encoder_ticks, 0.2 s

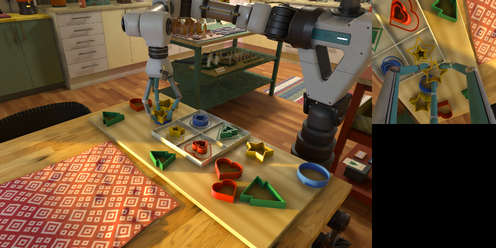R joints 118 62 -109 101 -83 85 -93, 540 -290 76, 0 0 -100, 65 -76 1, 41, tips 0 -25 199, 21 12 198, -27 16 200. Torso joints 216. Base. Camera 946 400 503, -52 -70 -50, -80 59 1
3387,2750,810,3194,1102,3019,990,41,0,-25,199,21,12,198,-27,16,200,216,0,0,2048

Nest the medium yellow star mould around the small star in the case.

3374,2715,825,3256,1100,3010,985,26,0,-20,198,16,10,197,-17,9,197,216,0,0,2048
